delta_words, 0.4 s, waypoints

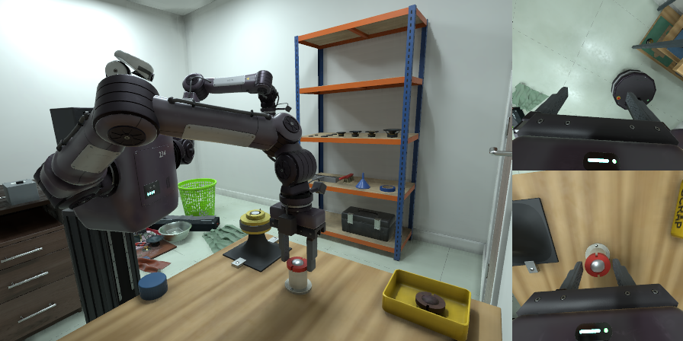R 74 319 532, 0 100 0, 76 0 -65, 56. L 53 134 1188, 0 100 0, -27 0 -96, 110. Base. Camera 385, -1 21 98, 100 5 0

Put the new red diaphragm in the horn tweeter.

R up 4 tipaway 0 close 14 L right 0 tipaway 0 B500500500
